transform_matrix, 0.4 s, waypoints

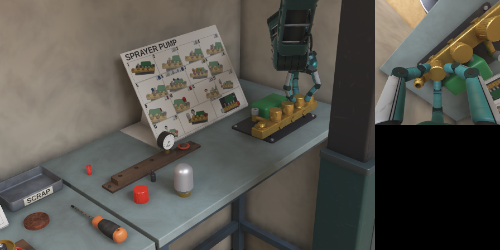R 312 -337 86, -1 0 -100, 92 38 0, 32, tips 0 -25 152, 21 12 152, -21 12 152. Base. Camera -556 896 707, 68 -59 -44, -67 -74 -3
matrix: -0.381 0.925 -0.005 0.312 0.925 0.381 0.002 -0.337 0.004 -0.004 -1.000 0.086; gripper: 0.032; thumb: 0.000 -0.025 0.152; index: 0.021 0.012 0.152; middle: -0.021 0.012 0.152
base: 0.000 0.000 0.000

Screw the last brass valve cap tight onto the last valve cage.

matrix: -0.636 0.772 0.001 0.312 0.772 0.636 0.003 -0.337 0.002 0.002 -1.000 0.086; gripper: 0.033; thumb: 0.000 -0.026 0.152; index: 0.022 0.012 0.152; middle: -0.022 0.013 0.152
